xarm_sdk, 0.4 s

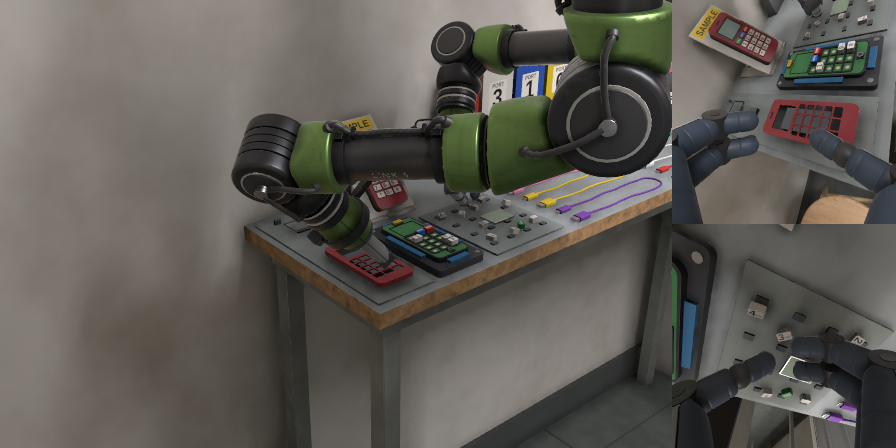R 446 -41 26, -16 -6 -98, 48 -88 -3, 13, tips 0 -16 129, 12 14 131, -12 14 131. L 396 221 84, 55 -66 -52, -80 -24 -55, 40, tips 0 29 130, 12 -28 131, -12 -28 131. Base. Camera -349 811 534, 72 -54 -42, -61 -79 -3
right.set_servo_cartesian([445.5, -40.9, 26.2, -178.5, 9.8, 29.0])
right.set_gripper_position(85)
right.move_thumb(0.0, -15.5, 129.2)
right.move_index(11.5, 14.2, 130.6)
right.move_middle(-11.5, 14.2, 130.5)
left.set_servo_cartesian([395.8, 220.9, 83.9, -133.4, -41.3, -108.4])
left.set_gripper_position(272)
left.move_thumb(0.0, 29.4, 129.9)
left.move_index(11.5, -28.3, 130.8)
left.move_middle(-11.5, -27.8, 130.8)
base.move(0.0, 0.0, 0.0)

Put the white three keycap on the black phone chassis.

right.set_servo_cartesian([446.2, -42.0, 8.3, -178.8, 13.2, 29.0])
right.set_gripper_position(84)
right.move_thumb(0.0, -15.5, 130.0)
right.move_index(11.5, 14.5, 130.8)
right.move_middle(-11.5, 14.5, 130.7)
left.set_servo_cartesian([396.4, 221.0, 83.6, -133.5, -41.4, -108.3])
left.move_thumb(0.0, 29.7, 130.0)
left.move_index(11.5, -28.4, 130.8)
left.move_middle(-11.5, -27.6, 131.1)
base.move(0.0, -0.1, 0.0)
